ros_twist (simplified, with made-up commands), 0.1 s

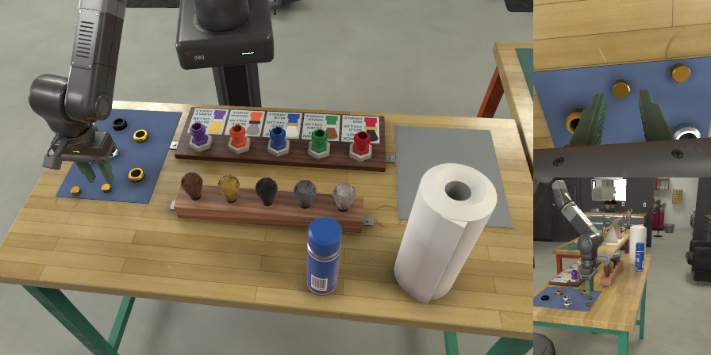R 551 -278 820, 0 0 -100, -20 -98 0, 33. Camera 1212 88 1566, -64 -1 -77, 6 100 -6

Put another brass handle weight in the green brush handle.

twist: {linear: {x: 0.000, y: 0.002, z: -0.078}, angular: {x: 0.00, y: 0.00, z: 0.00}}
gripper: {position: 0.033}
